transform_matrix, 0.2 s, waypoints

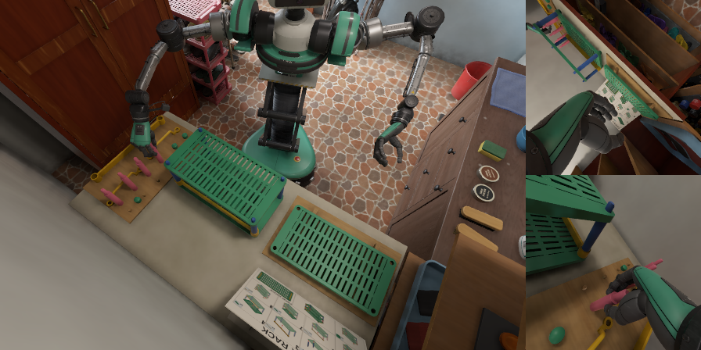R 583 -465 919, 1 0 -100, 99 17 1, 15, tips 15 30 124, 24 60 125, 6 61 125, -9 40 61, -21 40 55. L 477 459 1014, 91 36 -19, -29 90 33, 34, tips 15 -23 125, 21 -71 125, 4 -71 125, -12 -72 122, -27 -74 109. Base. Camera 1047 101 1820, -45 -10 -89, -22 97 1
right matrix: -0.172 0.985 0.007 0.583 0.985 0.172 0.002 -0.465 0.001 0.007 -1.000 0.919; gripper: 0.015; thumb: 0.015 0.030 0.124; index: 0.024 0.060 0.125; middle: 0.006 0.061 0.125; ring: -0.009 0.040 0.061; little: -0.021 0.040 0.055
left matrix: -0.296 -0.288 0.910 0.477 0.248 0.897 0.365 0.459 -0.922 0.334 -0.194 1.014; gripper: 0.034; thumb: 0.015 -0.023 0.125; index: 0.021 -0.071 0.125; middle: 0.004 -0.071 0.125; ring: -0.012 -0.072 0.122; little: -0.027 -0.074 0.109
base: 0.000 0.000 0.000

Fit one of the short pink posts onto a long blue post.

right matrix: -0.172 0.985 0.007 0.583 0.985 0.172 0.002 -0.465 0.001 0.007 -1.000 0.921; gripper: 0.001; thumb: 0.016 0.044 0.120; index: 0.023 0.052 0.123; middle: 0.006 0.055 0.122; ring: -0.009 0.040 0.059; little: -0.021 0.040 0.053
left gripper: 0.033; index: 0.021 -0.072 0.125; ring: -0.012 -0.071 0.122
